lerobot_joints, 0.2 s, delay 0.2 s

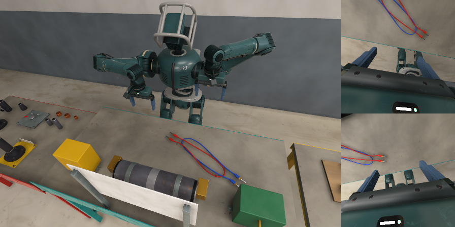R joints 118 29 -92 99 -64 97 -108, 408 -84 287, 0 0 -100, 0 -100 0, 110. L joints -12 134 43 109 -41 96 -136, 334 249 370, 0 0 -100, 0 -100 0, 110. Torso joints 391. Base. Camera 994 319 918, -64 -27 -71, -32 94 -7
{"right_j1.pos": 118.3, "right_j2.pos": 28.6, "right_j3.pos": -92.2, "right_j4.pos": 99.2, "right_j5.pos": -63.5, "right_j6.pos": 97.1, "right_j7.pos": -108.2, "right_grip.pos": 100, "left_j1.pos": -11.6, "left_j2.pos": 133.6, "left_j3.pos": 43.4, "left_j4.pos": 109.2, "left_j5.pos": -41.1, "left_j6.pos": 95.8, "left_j7.pos": -136.5, "left_grip.pos": 100, "t1.pos": 391.4, "forward.pos": 0.0, "left.pos": 0.0, "turn_left.pos": 0.0}

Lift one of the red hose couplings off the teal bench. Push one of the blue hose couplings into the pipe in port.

{"right_j1.pos": 118.3, "right_j2.pos": 28.5, "right_j3.pos": -92.2, "right_j4.pos": 99.2, "right_j5.pos": -63.5, "right_j6.pos": 97.1, "right_j7.pos": -108.1, "right_grip.pos": 100, "left_j1.pos": -11.6, "left_j2.pos": 133.5, "left_j3.pos": 43.4, "left_j4.pos": 109.2, "left_j5.pos": -41.1, "left_j6.pos": 95.8, "left_j7.pos": -136.5, "left_grip.pos": 100, "t1.pos": 391.4, "forward.pos": 9.1, "left.pos": -9.8, "turn_left.pos": 0.6}
